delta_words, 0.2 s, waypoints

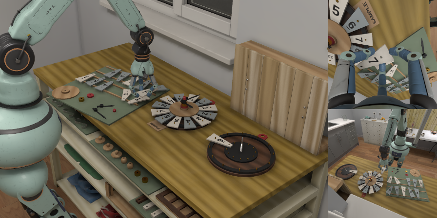R -89 858 1572, -2 100 0, -94 -2 34, 39, tips 0 -28 146, 23 13 146, -24 14 146. Base. Camera 974, 0 51 86, 100 0 0

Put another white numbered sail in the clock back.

R right 35 up 2 near 41 tipnear 1 cw 3 close 15t500509496i488494495m512493495 B500500500
